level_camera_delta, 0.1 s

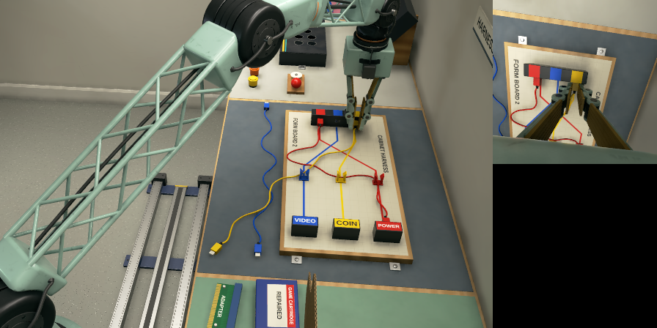R 322 917 1275, -1 100 -2, 100 1 -8, 14. Base. Camera 978, 1 65 76, 100 -1 0

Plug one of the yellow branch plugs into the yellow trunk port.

R501500508502500499486 B500500500
